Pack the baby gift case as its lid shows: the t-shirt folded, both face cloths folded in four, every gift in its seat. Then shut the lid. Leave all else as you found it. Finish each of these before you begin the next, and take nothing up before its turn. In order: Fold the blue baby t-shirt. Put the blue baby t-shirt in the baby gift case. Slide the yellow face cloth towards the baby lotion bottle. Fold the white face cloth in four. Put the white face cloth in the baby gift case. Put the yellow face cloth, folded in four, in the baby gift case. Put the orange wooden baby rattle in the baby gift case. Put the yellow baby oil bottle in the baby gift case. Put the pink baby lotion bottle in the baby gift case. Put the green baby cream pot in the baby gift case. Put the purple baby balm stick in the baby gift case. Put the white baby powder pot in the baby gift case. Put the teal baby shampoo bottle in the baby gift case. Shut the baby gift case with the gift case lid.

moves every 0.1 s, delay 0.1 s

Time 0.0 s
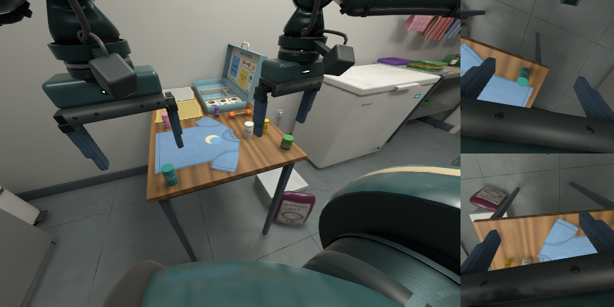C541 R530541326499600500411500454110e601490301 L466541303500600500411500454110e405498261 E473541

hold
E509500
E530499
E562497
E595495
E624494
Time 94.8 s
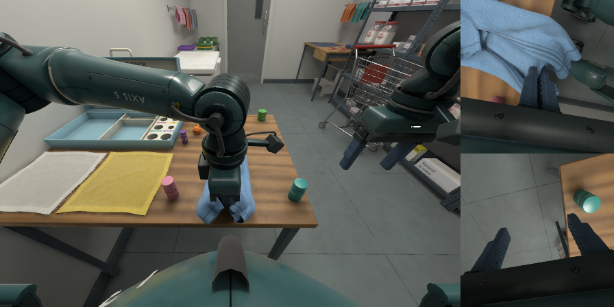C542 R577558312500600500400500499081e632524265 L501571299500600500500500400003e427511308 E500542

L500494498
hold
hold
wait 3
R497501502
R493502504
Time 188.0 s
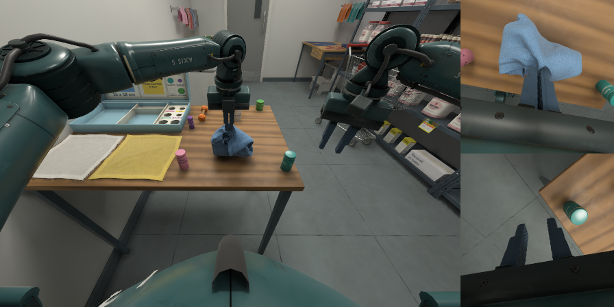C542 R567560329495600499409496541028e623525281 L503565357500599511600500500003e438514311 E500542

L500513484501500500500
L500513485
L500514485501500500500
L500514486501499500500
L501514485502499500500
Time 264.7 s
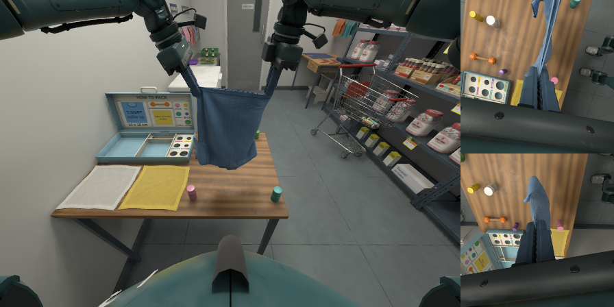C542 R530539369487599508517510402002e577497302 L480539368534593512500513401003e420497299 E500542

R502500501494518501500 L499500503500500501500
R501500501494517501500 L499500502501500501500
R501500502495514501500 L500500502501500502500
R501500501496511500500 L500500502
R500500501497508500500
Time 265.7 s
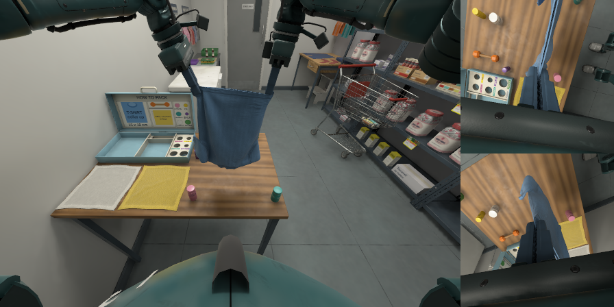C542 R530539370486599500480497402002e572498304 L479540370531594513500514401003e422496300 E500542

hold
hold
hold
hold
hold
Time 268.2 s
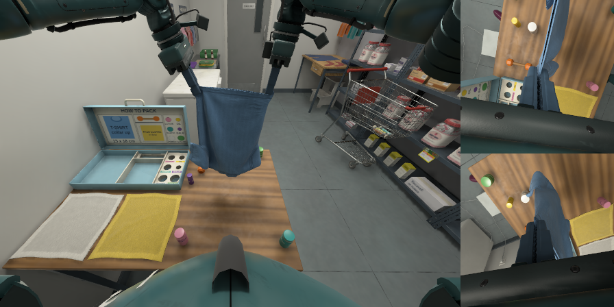C542 R530539370486599500480497402002e572498304 L479540370531594513500514401003e422496300 E500542

hold
hold
hold
L500500500
hold
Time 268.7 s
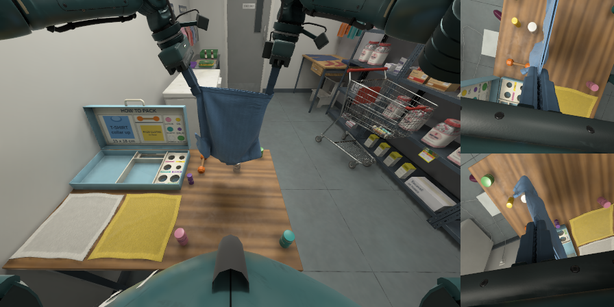C542 R530539370486599500480497402002e572498304 L479540370531594513500514401003e422496300 E500542

hold
hold
hold
hold
hold
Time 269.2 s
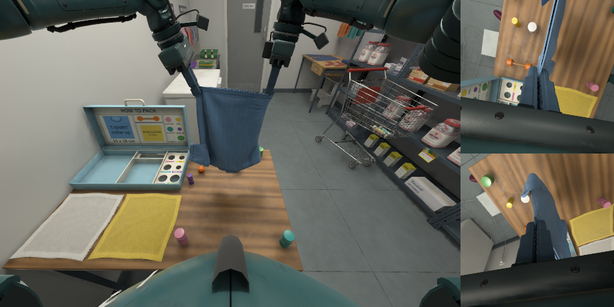C542 R530539370486599500480497402002e572498304 L479540370531594513500514401003e422496300 E500542

hold
hold
hold
hold
hold
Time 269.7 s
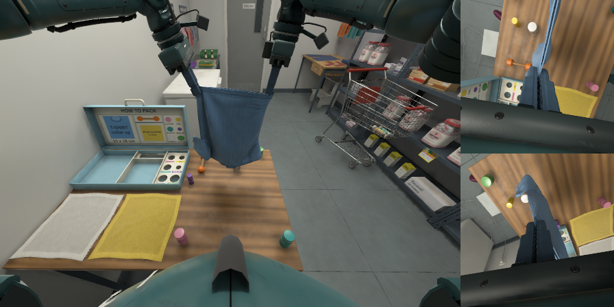C542 R530539370486599500480497402002e572498304 L479540370531594513500514401003e422496300 E500542

hold
hold
hold
hold
hold
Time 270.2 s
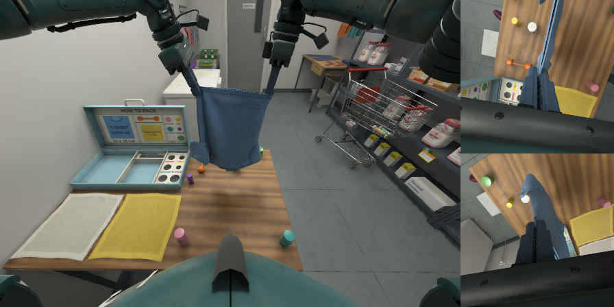C542 R530539370486599500480497402002e572498304 L479540370531594513500514401003e422496300 E500542

hold
hold
hold
hold
hold
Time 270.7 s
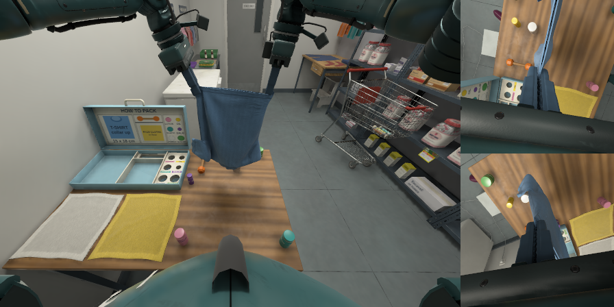C542 R530539370486599500480497402002e572498304 L479540370531594513500514401003e422496300 E500542

hold
hold
hold
hold
hold
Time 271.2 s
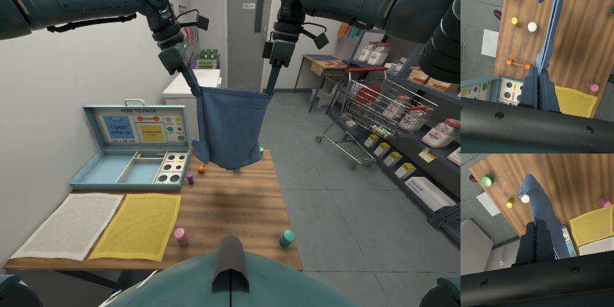C542 R530539370486599500480497402002e572498304 L479540370531594513500514401003e422496300 E500542

hold
hold
hold
hold
hold
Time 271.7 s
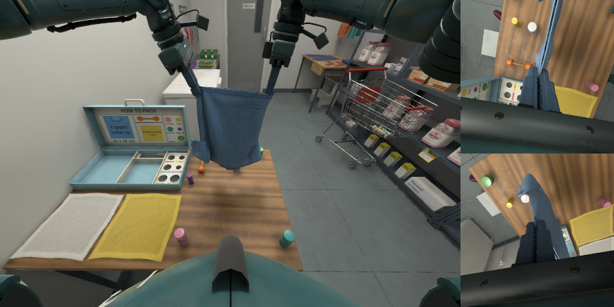C542 R530539370486599500480497402002e572498304 L479540370531594513500514401003e422496300 E500542

hold
hold
hold
hold
hold
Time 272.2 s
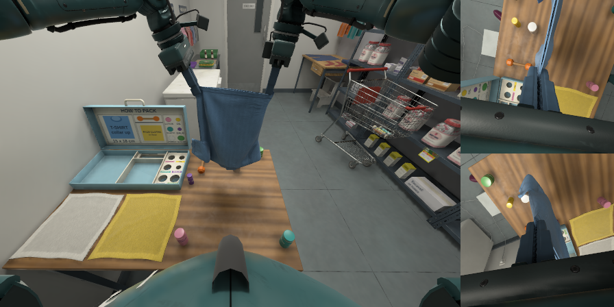C542 R530539370486599500480497402002e572498304 L479540370531594513500514401003e422496300 E500542

hold
hold
hold
hold
hold
R499502501 L499503501
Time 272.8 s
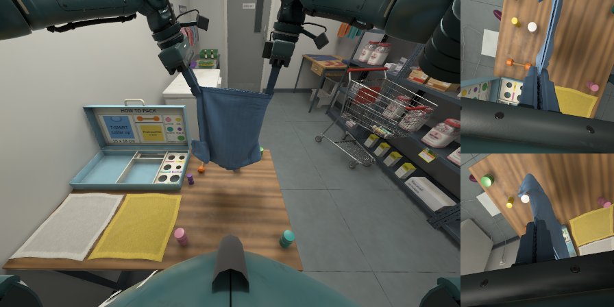C542 R530539370486599500480497402002e572498304 L479540370531594513500514401003e422496300 E500542

R499506501500499500500 L498507501
R497511502 L497513502
R496514503500498500500 L496518503
R495518503500497500500 L495524504
R494523503501497500500 L493528504
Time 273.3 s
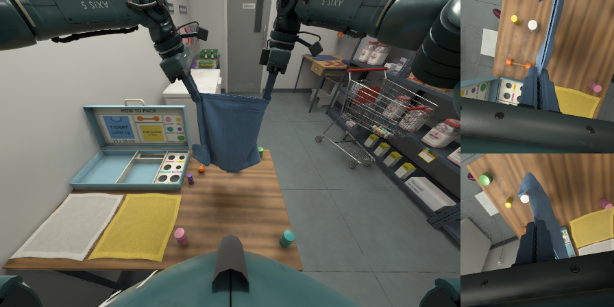C542 R529544371486599500482497402002e571500305 L478546371531594513500514401003e420499300 E500542

R495526500501497500500 L494530501
R496527497501497500500 L495531497
R497527493500496500500 L497530492
R498528489500496500500 L498530489e489505497
R499527484501496500500 L499528485e489502495
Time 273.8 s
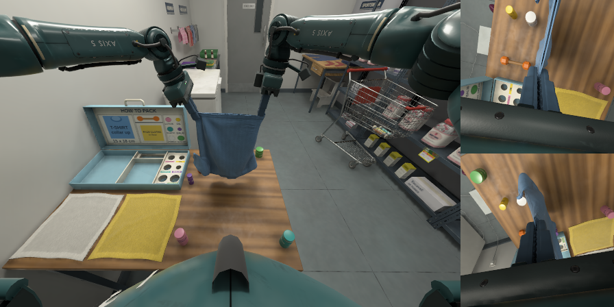C542 R527558369486599500489498401002e575504307 L476562369531594513500514401003e415504301 E500542

R500527481501496500500 L500526481
R500525478501496500500 L500525479
R500524477501496500500 L500524478500500501500
R500524476500496500500 L500524477
R500523476500496500500 L500523477
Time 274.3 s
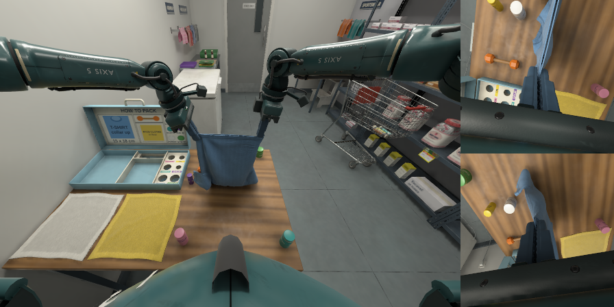C542 R527572358486599501496501400002e584505304 L476576359530594513500514401003e409506299 E500542

R500523476501495501500 L499523476
R500523476501495501500 L500524476e489508497
R500523476501496500500 L500523477500500501500e490509498
R500524476501496500500 L500524476e490511498
R500524476501495500500 L500524476e490513498
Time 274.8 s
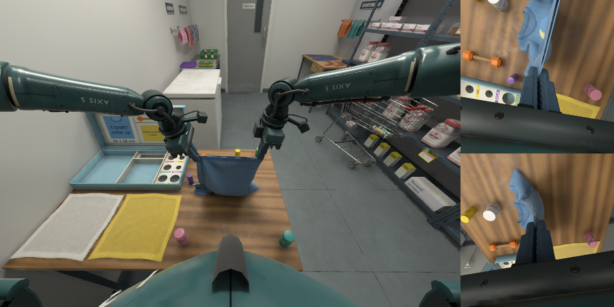C542 R526585346485599502504502400002e591507302 L476589346529595513500514401003e404509297 E500542

R500524475500495500500 L500524476e492512499
R500523475500496500500 L500523477e492514499
R500523475501496500500e502501499 L500523476500500501500e492516500
R500524475501495500500e501501500 L500523476e491520500
R499523476501495500500 L500523477e493519500
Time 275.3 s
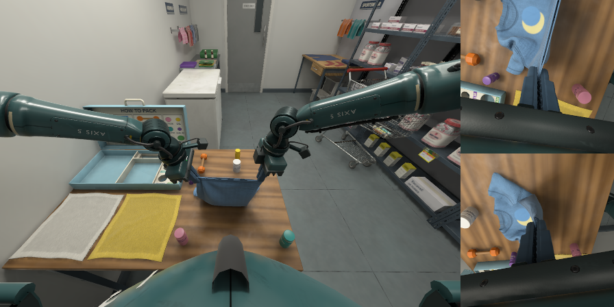C542 R527598332485599502512504401002e594508301 L476602333529595513500514401003e399516296 E500542

R499524476501495500500 L500524477
R500524475501495500500e507517503 L500524476500500501500e496517500
R500524475501496501500e513527502 L500524476e495522501
R501524475501496501500e513532502 L500524477
R500524476501495500500e511533502 L500523477
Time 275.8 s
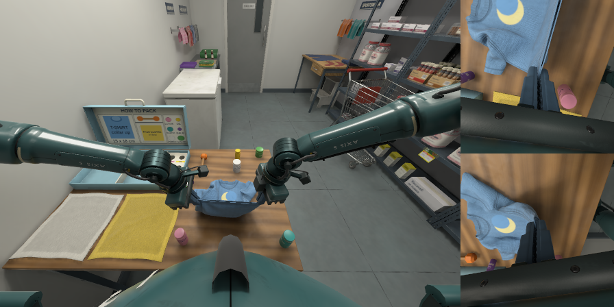C542 R526611319484599503520506402002e596515303 L476615321528595513500514401003e396526296 E500542

R500523476501495500500e511535500 L500523476500500501500
R500524475501496500500e511536498 L499524476e497522501
R501524475501496500500 L500524476
R500524475501495500500e510538495 L500523477e496529495
R500524475501495500500e512544491 L499523477500499501500
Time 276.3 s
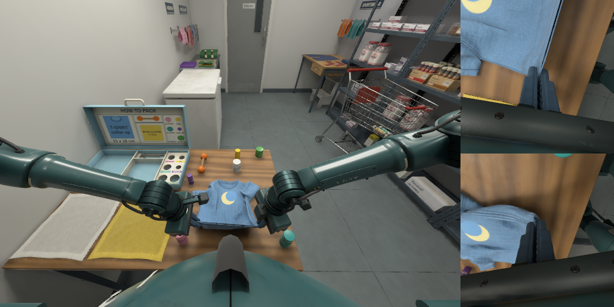C542 R526623306483599504529508405002e602532303 L476627308527595514499514401003e395537296 E500542

R501524475501496501500e511542488 L499523475
R501523475502495501500e509539486 L500522475
R500522475502495501500e509539483 L500521476501500500500e497530490
R500520476502495501500e508537481 L500520477502500500500e495531487
R500517480502496501500e507530482 L499516480e497524489
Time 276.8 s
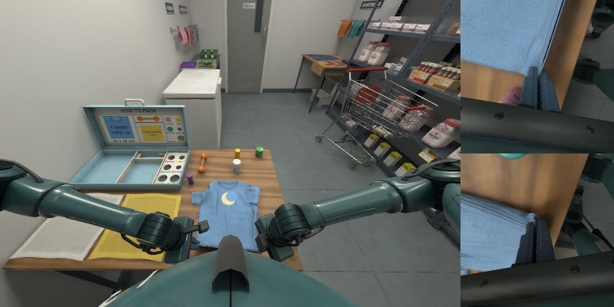C542 R526636293481598505536511408002e607555296 L476639295526595515500515401003e394551293 E500542

R500514484502496501500e506524484 L500512484501500500500
R500510489502497501500e504517487 L500509489
R501506493e503511491 L500506492501501500500e499510493
R501503496 L499503496
hold
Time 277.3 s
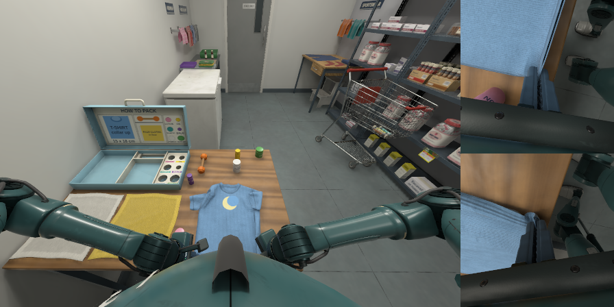C542 R527641287479598507540515410002e610567288 L476644288526595516500517401003e393560289 E500542

hold
L500500500
hold
hold
hold
L500500499
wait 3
R500500500500499500510
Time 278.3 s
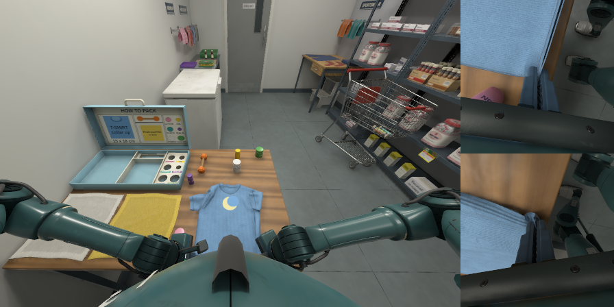C542 R527641287479598507540515410002e610567288 L476645288526595517500517402003e393561288 E500542

R500500500500499500504e501503497
Re502505495 L500500499
hold
R500500500500500500497
hold
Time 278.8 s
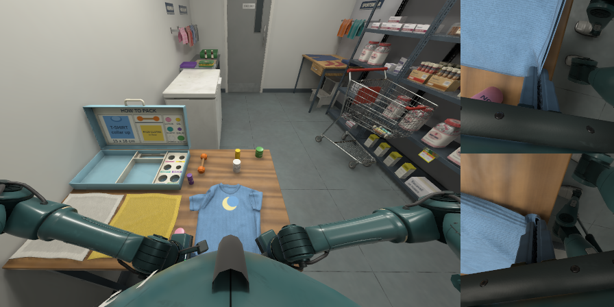C542 R527641287479598507541515410002e610568287 L476644288526595517500517402003e393561288 E500542

R500500500500500500504
hold
hold
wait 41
R500500500500500500506 L500500500500500500506
R500499499 L500499499
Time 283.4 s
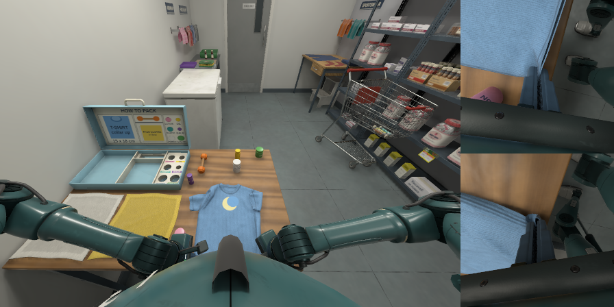C542 R527641287479598507541515410003e610568287 L476644288526595517500517402003e393561288 E500542

R500499499500500500512e501504496 L500499498500500500509
R500498499 L500498497
R500496499500501500505 L500496497500500500505
R500491499 L500492498
R500487500500500500504 L500487499500499500504
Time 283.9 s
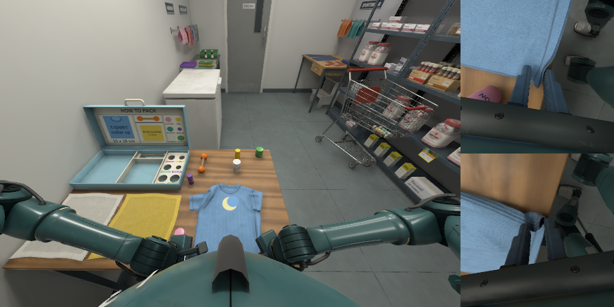C542 R527640286479598507540515410020e611569286 L476643286526595517500517402019e393561288 E500542

R500483502500499500500 L500482499
R500480505501498500500 L501480499499498500500
R499479510501496499500 L503480501498495501500
R500481516501493498505 L505481502496492501505
R500483523502490498500e498481512 L507483503494489500500
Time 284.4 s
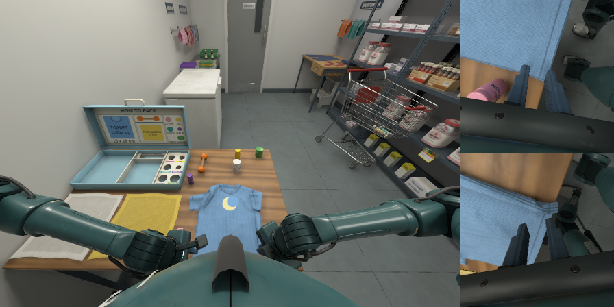C542 R527630289480598507545516412029e612565288 L476633286525596516505515401027e392558289 E500542

R501484527503488498500e498479512 L509485504493486500503
R501485529503487498500 L509486505493485501500
R501486530503487498505 L509486505493484501503e512496512
R501486531503486497500 L510486505493484501500e510495512
R500485531503486497500 L510486505493484500500e511496510
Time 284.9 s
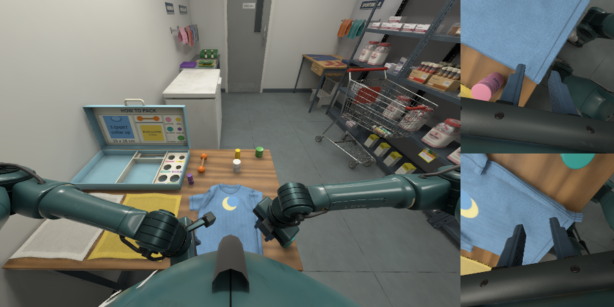C542 R527622304482598508564518426034e611555293 L481625289520597510531503405034e396555294 E500542

R501485531504487497500 L509486505493484500500
R501486531504487498504 L510487504493484501505
R501487530503486498500 L511488504493484501500
R500490529503487497500 L512489504493484500500
R499493527503488497500 L512492503494484500500
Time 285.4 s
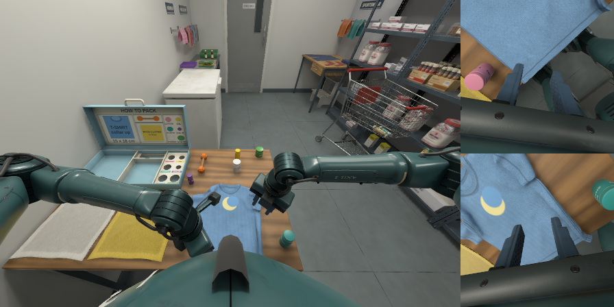C542 R527614320485598510582518446038e608548297 L486618291517598502558492419039e402554299 E500542

R498496525503488497500 L514495501495484500500
R497499523503489498500e490494508 L516498500496483499500
R496502521503490498503 L517499500497483499503
R496504521503490497500 L517500500497483499500
R496504521502490497500 L517501499497483499500
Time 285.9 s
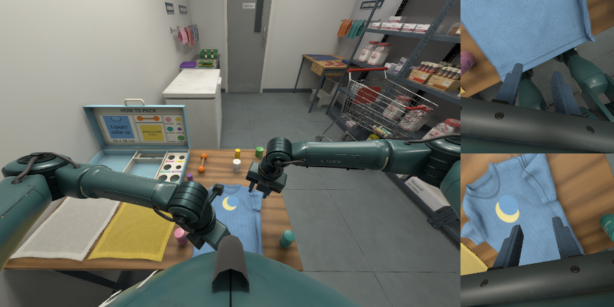C542 R526613333488598512592516465041e603545301 L495616291518598499580485442042e409557302 E500542

R496504521502490498500 L517502499497483499500
R496503521503490498500 L518501499497483499500
R496504520503490498500 L518501499497483499500e517506505
R496504521503490498500 L517501499497483499500
R496504521503490497500 L517501500497483499500
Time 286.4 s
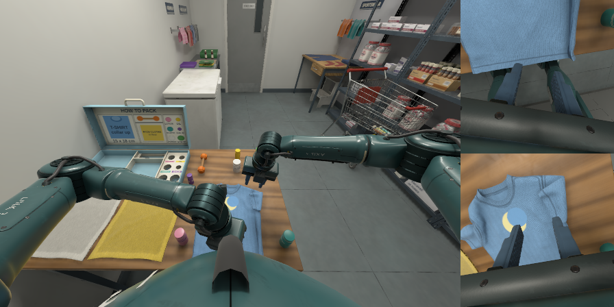C542 R523615344490598515598513484041e597545305 L504616291520598499594481471042e418562305 E500542

R496503520503490497500 L517501500497484499500
R497502517502491498500 L515500499497486500500
R497502514502493499500 L512500499497488500500
R498502510501495499500 L508501499498492499500
R499501506501497499500 L504501500500495499500
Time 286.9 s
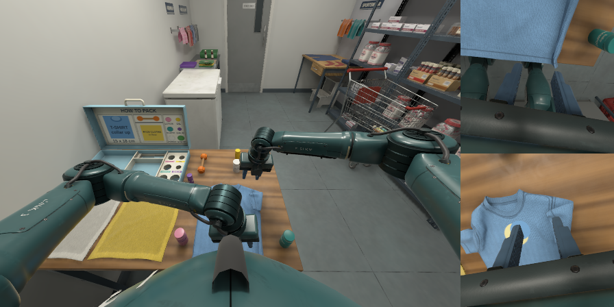C542 R521617353491598517600509500041e591546308 L512617290520598499598479498042e426566306 E500542

L502500500500498500500
hold
R500500500
hold
R500501500 L500501500
R500504500499500500500 L502504499500500501500
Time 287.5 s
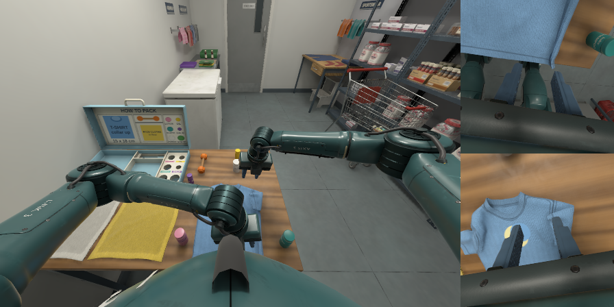C542 R521617354491598518600509502041e590546308 L513617290521598499598479500042e427567306 E500542

R499509501498500499500 L504509498500499503500
R498514502496499498500 L506515497500499504500
R497519502495498498497 L508521496500499505497
R497523502495498497500 L510525494500498506497
R497525503495499497500 L511526494500498507500
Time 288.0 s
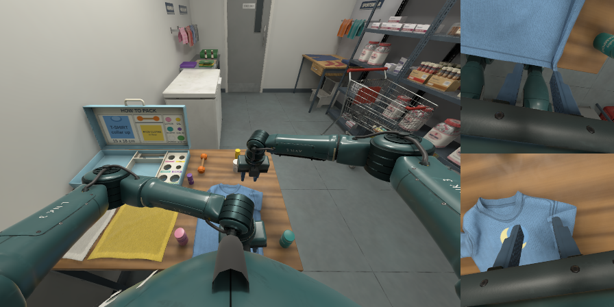C542 R520624355494599511600506503038e586549309 L516624289514599500599486502039e433570306 E500542

R497525503494499497500 L511527494500498508500
R497524503494499497500 L511526495501499507500
R497523503495498497500 L509524495501499505500
R498521502497499498500 L506522497500499504500
R499518501498500499500 L504519498
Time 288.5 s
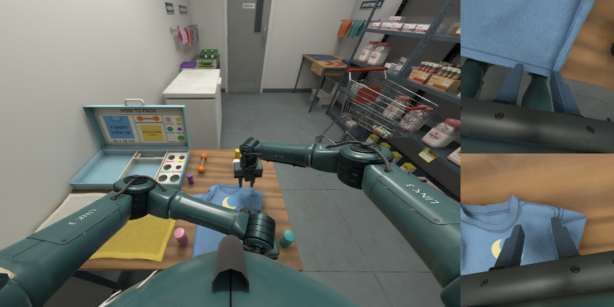C542 R518637357499600501600501505038e574557311 L521638286502600500600498505039e446576304 E500542

R500515501 L503516499500500501500
R499513500 L502513499
R500510500 L500510500
R500507500 L500507500
R500504500 L500505500
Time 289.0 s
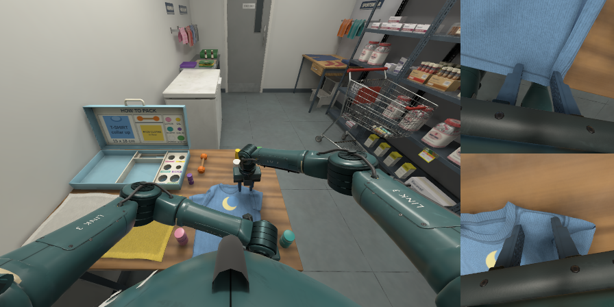C542 R518644357499600500600501505038e570561310 L522646286500600500600500505039e449579302 E500542

hold
L500500500500500500497
hold
L500500500500500500490
hold
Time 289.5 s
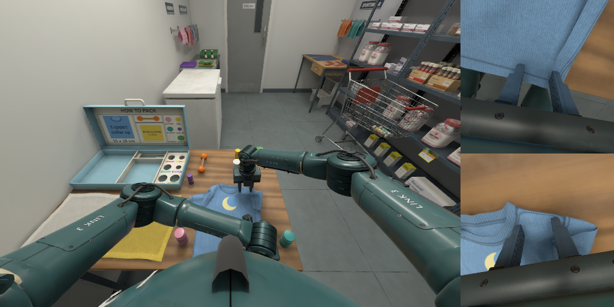C542 R518645357499600500600501505038e570562310 L522646286500600500600500505032e449580301 E500542

L500500500500500500510
hold
hold
hold
R500501500 L500501500
R500503500 L500502500
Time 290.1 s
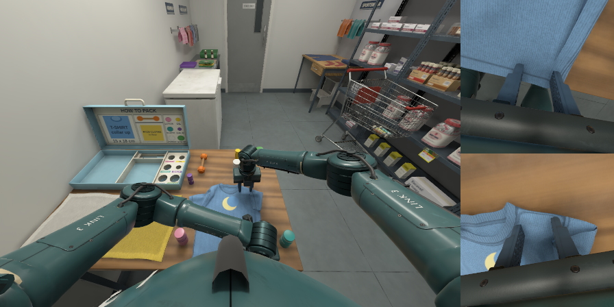C542 R518645357499600500600501505038e570562310 L522646286500600500600500505038e449580301 E500542

R500504500 L500504500
R500505500 L500504500
R500505500 L499505500
R500506500 L499504500
R500505500
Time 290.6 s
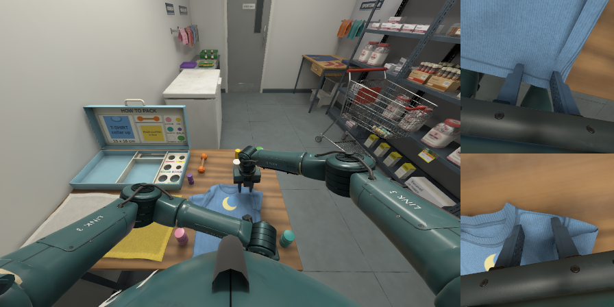C542 R518646358499600500600501505038e569562310 L522647286501600500600499505038e449580301 E500542

hold
R501505500500499499493 L499504500500500501494
hold
L499504500
R502504499 L499504500499500501497
L498504500499500501490
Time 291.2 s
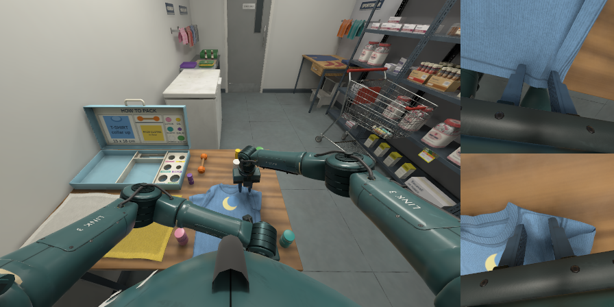C542 R518646358499600500600501506032e569562310 L523647286501600501600499505032e449580301 E500542

R502505499 L498504500
L498504500500500501509
hold
hold
hold
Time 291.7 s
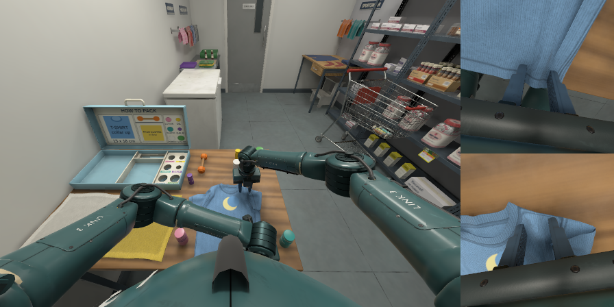C542 R518646358499600501600501506032e569562310 L523647286501600500600499505031e449580301 E500542

R502505499499500499493 L499504501500499501494
hold
L499504501500500501500
R502506500
R502506500500501500494 L498504500500500501494
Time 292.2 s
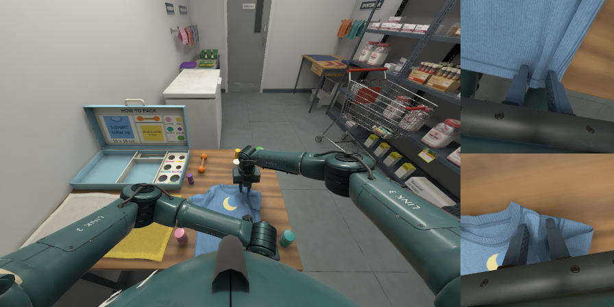C542 R518646358499600500600501506025e569562310 L523647286501600500600499505026e449580301 E500542

R502505499
R503505499499500499500 L498504500500500501497
hold
hold
hold
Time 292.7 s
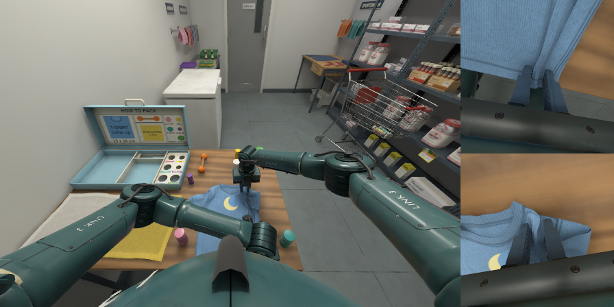C542 R518646358499600500600501505019e569562310 L523647286501600501600499505017e449580301 E500542

R502506499500500499493 L498504501500500501496
hold
L498504500500500501497
R503505499
R503505499499500500495 L498505500499500501497
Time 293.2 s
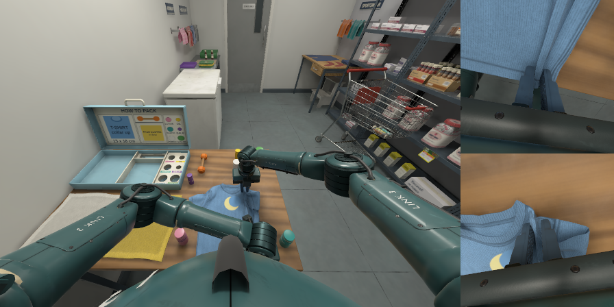C542 R518646358499600500600501505013e569562310 L523647286501600501600499505011e449580301 E500542

hold
L498504501
R502505500500500499500
R502506499500500499495 L498504501500500501495
hold
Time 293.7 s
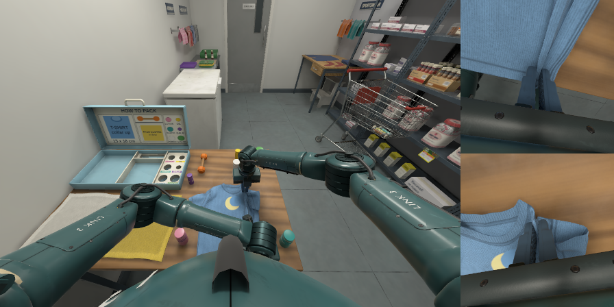C542 R518646358499600500600501505004e569562310 L523647286501600500600499505004e449580301 E500542

R502505499
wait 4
L498505500
hold
hold
R501503500 L497502501
R501499500 L497498501
R500493500499501499500 L497492501500500501500
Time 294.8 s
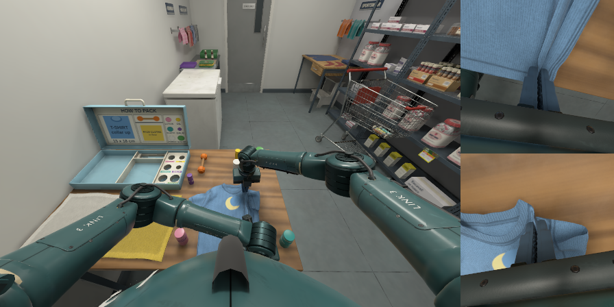C542 R518645358499600500600501505003e569562310 L522647286501600500600499505003e449580301 E500542

R500485501 L497485501
R499478502500501500500 L497478501500501501500
R498474502500501500500 L496474501
R498471502500502500500 L496471500
R499470502 L496470501500501500500
